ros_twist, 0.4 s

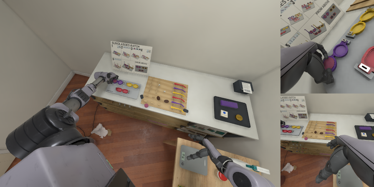R 364 -174 1144, -43 37 -82, 90 28 -34, 96, tips 15 -12 123, 26 105 124, 5 106 125, -16 106 122, -40 102 103. L 397 640 841, 0 0 -100, -99 -17 0, 19, tips 16 -21 108, 23 -67 108, 5 -43 71, -11 -40 63, -27 -38 56. Base. Head 46 65. Camera 202 43 1727, 29 30 -91, 71 -70 0

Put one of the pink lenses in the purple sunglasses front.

right_twist: {linear: {x: 0.000, y: 0.000, z: 0.000}, angular: {x: 0.00, y: 0.00, z: 0.00}}
right_gripper: {position: 0.096}
right_thumb: {thumb_x: 0.000, thumb_y: 0.000, thumb_z: 0.000}
right_index: {index_x: 0.000, index_y: 0.000, index_z: 0.000}
right_middle: {middle_x: 0.000, middle_y: 0.000, middle_z: 0.000}
right_ring: {ring_x: 0.000, ring_y: 0.000, ring_z: 0.000}
right_little: {little_x: 0.000, little_y: 0.000, little_z: 0.000}
left_twist: {linear: {x: -0.006, y: -0.002, z: 0.043}, angular: {x: 0.00, y: 0.00, z: 0.00}}
left_gripper: {position: 0.023}
left_thumb: {thumb_x: -0.001, thumb_y: 0.006, thumb_z: 0.002}
left_index: {index_x: 0.000, index_y: -0.012, index_z: 0.003}
left_middle: {middle_x: 0.000, middle_y: 0.000, middle_z: 0.005}
left_ring: {ring_x: 0.000, ring_y: 0.000, ring_z: 0.006}
left_little: {little_x: 0.000, little_y: 0.000, little_z: 0.006}
cmd_vel: {linear: {x: 0.000, y: 0.000}, angular: {z: 0.000}}
head: {pan: 0.00, tilt: 0.00}
